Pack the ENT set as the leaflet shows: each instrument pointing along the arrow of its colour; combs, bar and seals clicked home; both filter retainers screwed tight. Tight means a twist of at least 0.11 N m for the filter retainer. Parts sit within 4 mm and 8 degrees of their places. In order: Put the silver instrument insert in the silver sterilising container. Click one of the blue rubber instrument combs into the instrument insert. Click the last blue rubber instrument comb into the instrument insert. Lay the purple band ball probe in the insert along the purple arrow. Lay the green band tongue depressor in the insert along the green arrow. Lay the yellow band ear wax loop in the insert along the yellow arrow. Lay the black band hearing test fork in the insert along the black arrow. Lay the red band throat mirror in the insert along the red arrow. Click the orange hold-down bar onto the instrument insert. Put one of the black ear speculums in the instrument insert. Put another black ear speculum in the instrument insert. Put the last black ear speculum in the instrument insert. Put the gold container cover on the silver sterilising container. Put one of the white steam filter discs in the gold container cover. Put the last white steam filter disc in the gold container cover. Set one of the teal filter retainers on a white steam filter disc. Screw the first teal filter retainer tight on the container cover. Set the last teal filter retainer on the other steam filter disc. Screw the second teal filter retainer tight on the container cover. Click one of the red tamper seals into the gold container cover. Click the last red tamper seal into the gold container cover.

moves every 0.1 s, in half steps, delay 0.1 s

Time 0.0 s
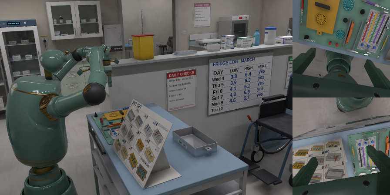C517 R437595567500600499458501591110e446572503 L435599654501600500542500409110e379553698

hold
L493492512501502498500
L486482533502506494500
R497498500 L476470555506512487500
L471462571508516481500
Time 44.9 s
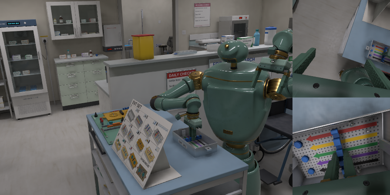C517 R561661570500600498461502592011e515625624 L623576501461589477450500586110e704567513

R500454500
R500470500
hold
hold
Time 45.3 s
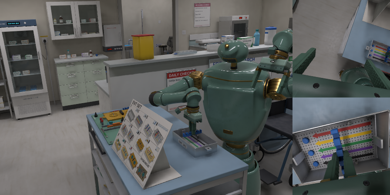C517 R561654570500600499461501592011e513617622 L623576501461589477450500586110e704567513

hold
R502518501
R502538501
R500546503
R500540503498500499500
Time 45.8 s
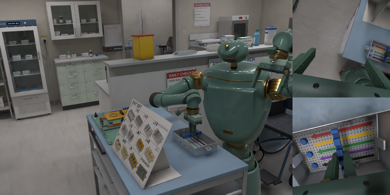C517 R561658570500600499461501592011e514621622 L623576501461589477450500586110e704567513

R502530501e510536510
R500522500
R500516500
R502512501
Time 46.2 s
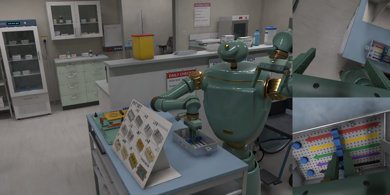C517 R561665570501600498461502592011e516628625 L623576501461589477450500586110e704567513

hold
hold
hold
hold
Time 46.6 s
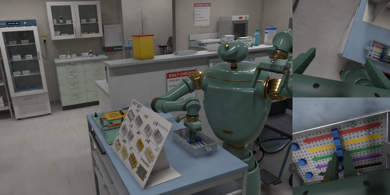C517 R561666570501600498461502592011e516629625 L623576501461589477450500586110e704567513

hold
R500504500
R500508500
R500514500
R500518500
hold
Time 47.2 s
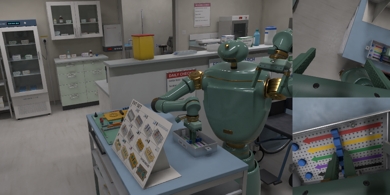C517 R561667570501600498461502592011e516629625 L624576501461589477450500586110e704567513

hold
R500512500
R500506500
R500502500
R500498500
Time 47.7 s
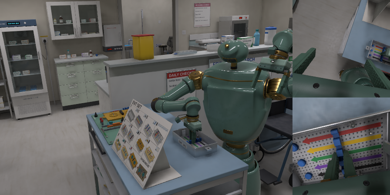C517 R561667570501600498461502592011e516629625 L624576501461589477450500586110e704567513

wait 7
R502496501
hold
hold
hold
R500498503500500500510
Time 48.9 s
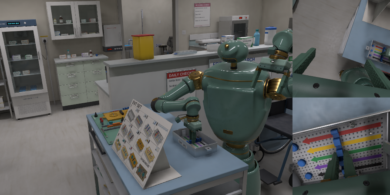C517 R561667570501600498461502592011e516629625 L623576501461589477450500586110e704567513

hold
hold
R500498500
hold
hold
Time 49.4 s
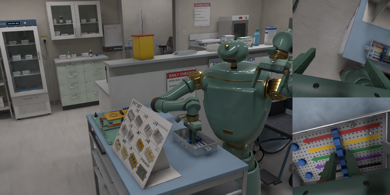C517 R561666570501600498461502592021e516629625 L623576501461589477450500586110e704567513

hold
R502474501
R497446503500502500500
R483424517500512500500
R467420538501522498504e465430534
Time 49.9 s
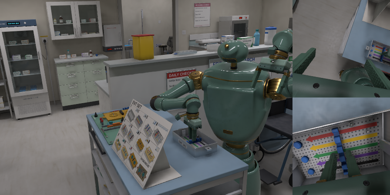C517 R561661570501600498462502592021e514624624 L623576501461589477450500586110e704567513

R445438561501530498500e461446571
R432464578501536498500e463464604
R427480587501542498500e470474620
R428486589501546498500
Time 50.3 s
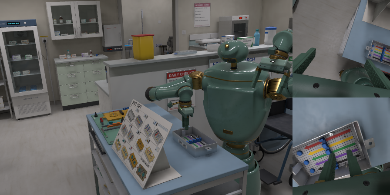C517 R551649582501600498480502598025e507612637 L623576501461589477450500586110e704567513

R431490588501546498500
R434490588501548498500
R437490591501550498500
R440492590503552500500
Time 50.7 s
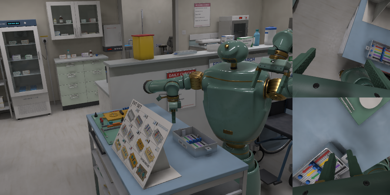C517 R537646600502600498514502599025e505607665 L623576501461589477450500586110e704567513

R446494590503554500500
R447494591501556498500
R451494592500556500500
R453496593500554500500
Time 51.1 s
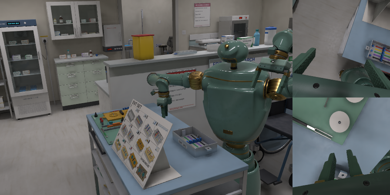C517 R525645618502600497550501587025e513600690 L623576501461589478450500586110e704567513

R456498593501554498500
R459496593501556498500
R460496591500558500500
R461498592500556500500e576474559
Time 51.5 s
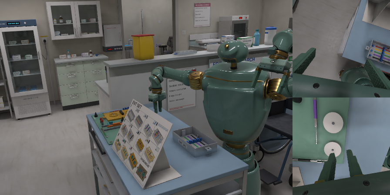C517 R516644637502600496580501560025e528591710 L623576501461589477450500586110e704567513

R463500594500556500500e575482553
R463500594500556500500e568482540
R463502594500556500500e563484533
R463502594500556500500e557486525
